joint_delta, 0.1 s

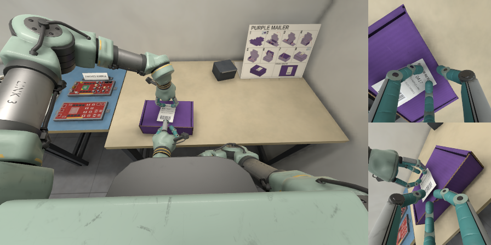R joints 34 1 -92 117 29 -154 -37, 403 64 114, 92 -3 -39, -39 3 -92, 20, tips 0 -18 146, 15 9 146, -17 9 146. L joints 98 15 -123 90 -111 65 56, 554 66 96, 19 -1 -98, 98 -7 19, 33, tips 0 25 147, 21 -11 146, -21 -13 146. Torso joints 449. Base. Head -2 57. Camera 93 0 631, 54 -2 -84, -3 -100 0

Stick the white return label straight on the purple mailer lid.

R475516520538471496462501t500500500i500500500m500500500 L492498497496494496505507t500500499i502494502m492500503 B500500500
